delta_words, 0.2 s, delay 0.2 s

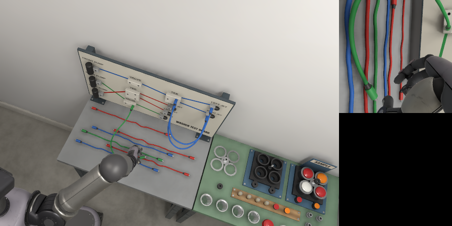R 8 1392 436, 53 84 8, -15 0 99, 13, tips 14 21 91, 15 58 92, 5 37 62, -8 34 56. Base. Camera 1443, 10 89 44, 99 -11 0

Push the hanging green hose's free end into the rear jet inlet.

R left 2 down 3 away 2 ccw 2 open 1t500500500i500500500m500500500r500500499 B500500500
